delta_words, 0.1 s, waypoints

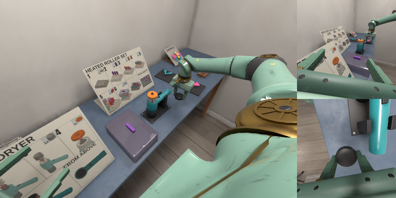R 188 521 546, -1 100 1, -77 -1 64, 50. L -263 335 108, 33 13 93, 91 23 -35, 110. Base. Camera 626, 0 71 70, 100 0 0

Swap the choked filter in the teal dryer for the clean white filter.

R left 60 up 49 near 12 tipnear 1 ccw 20 close 10 L right 0 B500500500
